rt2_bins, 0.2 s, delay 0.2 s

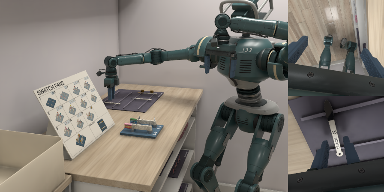R 421 -609 849, 0 -1 -100, -89 -46 0, 30. L 459 122 1107, 0 0 -100, 0 -100 0, 110. Base. Camera 1706 893 1399, -69 -67 -26, -70 72 0

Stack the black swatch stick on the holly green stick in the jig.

0 128 129 117 128 128 128 199 128 128 128 128 128 128 0 128 128 128
